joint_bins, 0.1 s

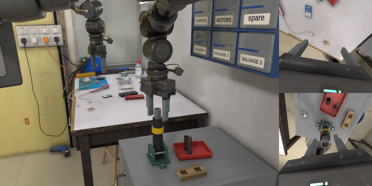R joints 98 23 -117 103 -65 2 158, 508 -184 168, 0 0 -100, 17 -99 0, 54. L joints 107 41 -119 97 -71 11 144, 541 344 238, 0 0 -100, 0 -100 0, 110. Torso joints 748. Base. Camera 72 -749 460, 52 80 -29, 83 -55 -3

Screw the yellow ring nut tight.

125 128 127 126 129 126 127 126 128 128 128 128 128 128 128 255 128 128 128 128
